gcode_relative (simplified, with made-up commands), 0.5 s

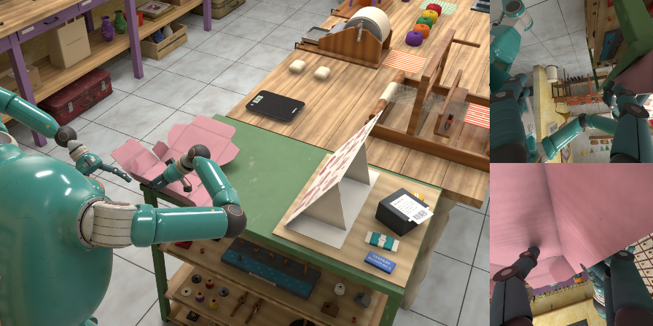R 424 0 883, -25 66 -71, -97 -12 23, 59, tips 0 -59 148, 12 21 147, -12 13 145. L 307 97 891, -2 -78 -63, 97 -16 17, 126, tips 0 75 145, 12 -74 146, -12 -74 146. Base. Camera -493 -967 2057, 65 42 -63, 56 -83 2

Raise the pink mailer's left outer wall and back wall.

T1 G91 G1 X-1.8 Y-0.2 Z-7.1
T1 M100 (middle) 0.0 10.2 1.7
T2 G91 G1 X16.2 Y88.9 Z-28.8 A-0.6 B-1.6 C-3.3 S99.1
T2 M100 (thumb) 0.0 -16.6 -0.1
T2 M100 (index) 0.0 18.4 0.4
T2 M100 (middle) 0.0 19.5 0.4
